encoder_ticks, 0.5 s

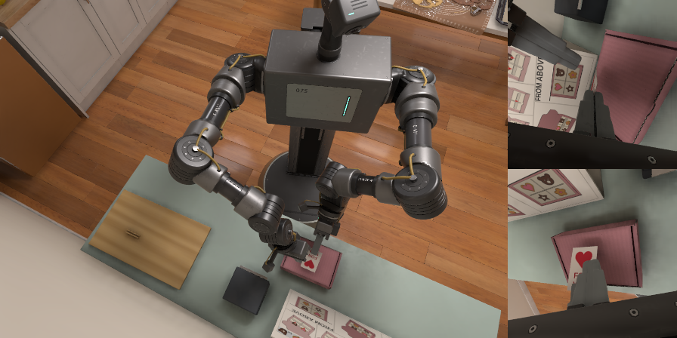R joints 105 12 -115 93 -46 9 9, 570 -11 134, 13 36 -92, -22 -90 -38, 0. L joints 104 0 -123 122 -71 -53 -69, 534 39 120, 74 -18 -64, -62 15 -77, 0. Torso joints 754. Base. Camera 768 -52 1181, -42 -13 -90, -16 98 -7
3243,2190,743,3108,1529,2150,2149,0,3230,2050,650,3437,1241,1448,1264,0,754,0,0,2048

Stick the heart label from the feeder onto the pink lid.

3190,2104,726,3022,1552,2135,2152,0,3178,2042,622,3416,1254,1403,1248,0,754,0,0,2048
